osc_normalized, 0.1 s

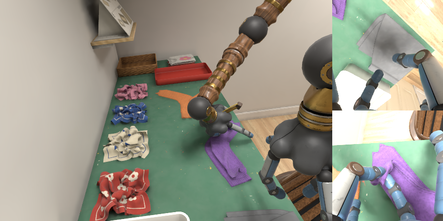R 511 -133 39, -49 -50 -71, 49 51 -70, 0, tips 0 -20 176, 116 0 177, 0 -2 173, -115 0 177. L 518 361 229, 0 0 -100, -99 10 0, 35, tips 0 28 179, 146 0 157, 0 -27 178, -143 0 160. Base. Camera 769 649 644, -1 -85 -52, -99 7 -10

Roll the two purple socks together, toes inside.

[0.000, 0.000, 0.000, 0.000, 0.000, 0.000, 1.00, 0.000, 0.000, 0.000, 0.000, 0.000, 0.000, 0.000, 0.000, 0.000, 0.000, 0.000, 0.000, 0.000, 0.000, 0.000, 0.000, 0.000, 0.000, 0.64, 0.000, 0.000, 0.000, 0.000, 0.000, 0.000, 0.000, 0.000, 0.000, 0.000, 0.000, 0.000, 0.000, 0.000, 0.000]
